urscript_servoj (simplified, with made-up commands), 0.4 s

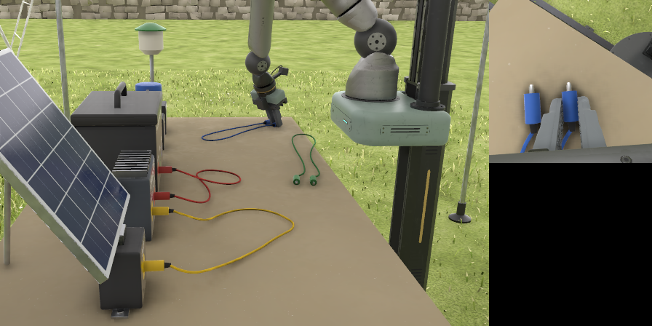R joints 14 40 -14 134 140 -22 -25, 278 -214 796, -33 -27 -91, -63 78 0, 15. Torso joints 533. Base. Camera 558 1557 1230, -10 -95 -31, -100 9 2
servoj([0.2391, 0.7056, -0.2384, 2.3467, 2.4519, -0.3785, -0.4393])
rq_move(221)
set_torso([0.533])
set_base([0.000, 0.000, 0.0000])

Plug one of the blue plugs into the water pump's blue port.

servoj([0.1763, 0.5767, -0.1874, 2.3667, 2.4096, -0.4891, -0.4932])
rq_move(255)
set_base([0.000, 0.000, -0.0002])
